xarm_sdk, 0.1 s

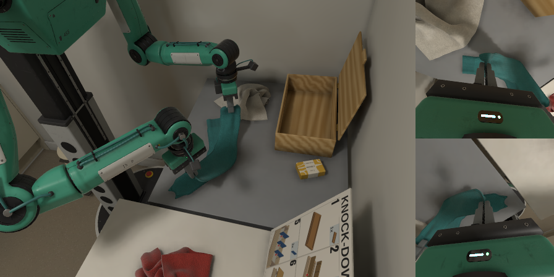R 429 -166 928, 5 6 -100, -58 -81 -8, 3. L 474 131 927, 3 -7 -100, 37 -92 7, 4. Camera 706 -623 1616, -29 63 -72, 95 28 -13
right.set_servo_cartesian([429.4, -165.7, 928.1, -175.6, -0.1, -35.3])
right.set_gripper_position(20)
left.set_servo_cartesian([473.8, 130.8, 926.7, 175.8, -0.3, 22.0])
left.set_gripper_position(30)

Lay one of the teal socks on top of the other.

right.set_servo_cartesian([406.9, -162.7, 902.3, -175.5, -0.1, -35.3])
right.set_gripper_position(0)
left.set_servo_cartesian([451.0, 134.1, 900.3, 175.6, 0.1, 22.5])
left.set_gripper_position(47)
